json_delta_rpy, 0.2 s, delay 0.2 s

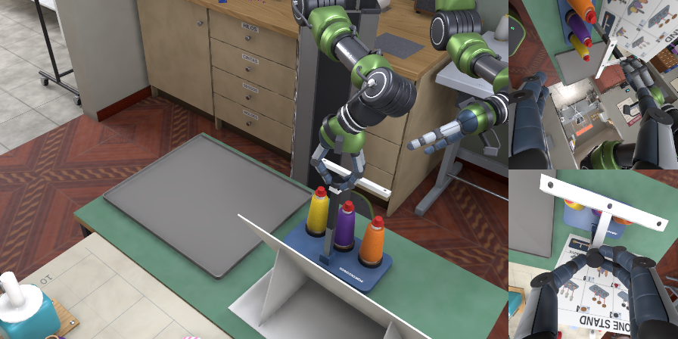R 688 -94 1093, 0 0 -100, 31 95 0, 16, tips 0 -17 144, 12 17 146, -12 17 146. L 627 90 1140, -7 -78 -62, 70 -48 53, 126, tips 0 75 145, 12 -74 147, -12 -74 147. Base. Camera 1504 -257 1787, -77 -1 -63, -1 100 0

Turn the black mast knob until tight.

{"right": {"position": {"x": 0.2, "y": 1.2, "z": -0.7}, "rotation": {"roll": 0.1, "pitch": 0.0, "yaw": 16.4}, "grip": 0.16, "thumb": {"thumb_x": 0.0, "thumb_y": -8.6, "thumb_z": 3.2}, "index": {"index_x": 0.0, "index_y": 8.3, "index_z": 1.7}, "middle": {"middle_x": 0.0, "middle_y": 8.6, "middle_z": 1.7}}, "left": {"position": {"x": 0.1, "y": 0.4, "z": -0.1}}}
